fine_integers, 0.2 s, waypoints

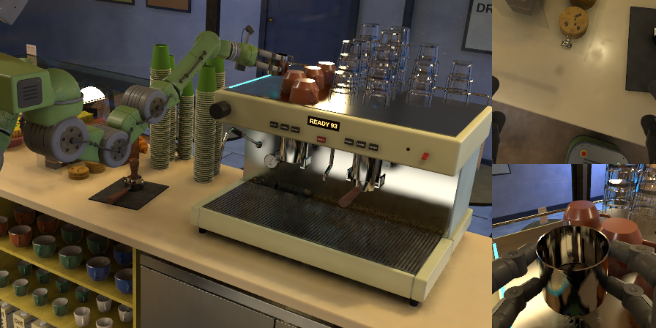R 879 -346 534, 85 -47 -24, -49 -87 0, 58, tips 18 -37 146, 18 37 147, -18 35 146, -18 -38 147. L 489 312 254, 45 13 -88, 26 -96 0, 126, tips 18 74 147, 18 -74 147, -18 -74 147, -18 74 147. Camera -868 -1275 901, 81 47 -35, 52 -85 6
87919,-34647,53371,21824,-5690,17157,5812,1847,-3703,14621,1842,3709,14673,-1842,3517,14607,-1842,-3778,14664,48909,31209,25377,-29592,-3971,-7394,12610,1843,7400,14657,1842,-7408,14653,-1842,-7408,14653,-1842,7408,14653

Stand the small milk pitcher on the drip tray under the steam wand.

82408,-34657,53846,21915,-5705,17037,4334,1842,-2098,14279,1842,960,13977,-1842,898,13943,-1842,-1172,14053,48822,31231,25411,-29586,-3970,-7412,12610,1843,7401,14657,1842,-7410,14653,-1842,-7410,14653,-1842,7409,14653
